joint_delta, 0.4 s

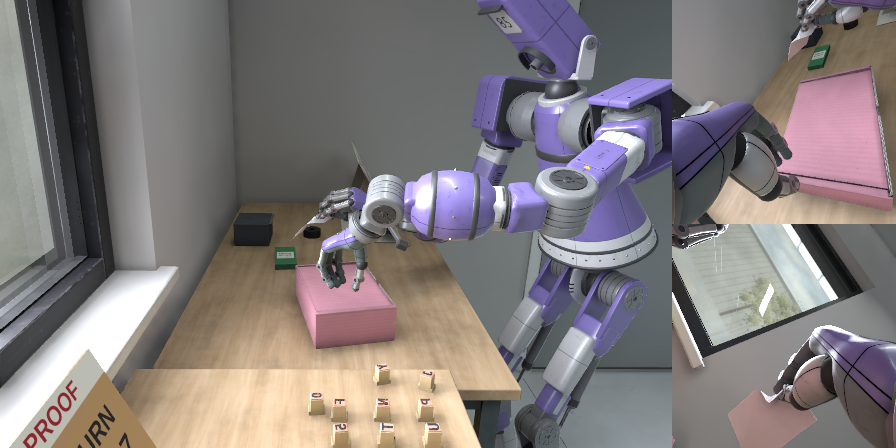R joints 27 12 -25 108 -73 -36 46, 579 -155 207, 84 -44 -32, 49 35 80, 0, tips 11 48 122, 19 50 124, 6 55 125, -12 47 120. L joints 91 29 -69 61 95 -62 -37, 612 99 147, -7 -4 -100, -49 87 0, 22, tips 15 -29 125, 21 -66 125, 4 -65 125, -12 -66 121. Torso joints 470. Base. Camera 945 968 569, -32 -90 -31, -95 33 2

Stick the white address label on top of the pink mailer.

R544499370497560456399500t515519491i500484492m499487493r500500500 L500500500500500500500499t500500500i500500499m500500500r500499500 B500500500
